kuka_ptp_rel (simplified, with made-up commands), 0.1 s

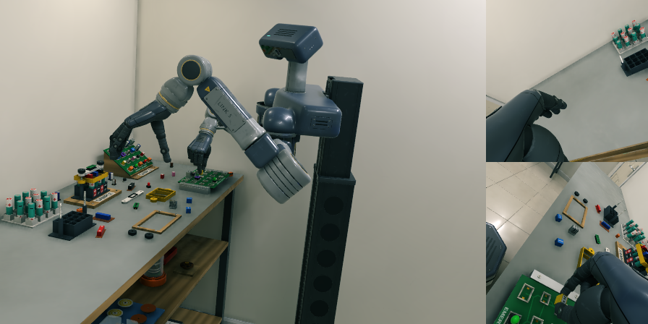R joints 92 54 -64 103 93 -105 -64, 337 -351 80, 0 -1 -100, 32 95 -1, 2, tips 15 34 124, 16 58 125, 6 45 63, -10 43 56, -22 42 51. L joints 90 96 -46 95 96 -97 9, 394 428 330, 0 0 -100, -100 0 0, 96, tips 15 12 123, 21 -106 124, 4 -106 125, -13 -107 122, -28 -104 102. Torso joints 517. Base. Camera 133 1589 650, 2 -97 -26, -100 -5 9

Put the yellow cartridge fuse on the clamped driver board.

R: PTP_REL {A1 0.26, A2 -0.48, A3 -0.89, A4 0.03, A5 -0.51, A6 0.03, A7 -0.98}
R: GRIP(0.0)
L: PTP_REL {A1 -0.01, A2 0.07, A3 0.05, A4 -0.07, A5 0.05, A6 -0.04, A7 -0.01}
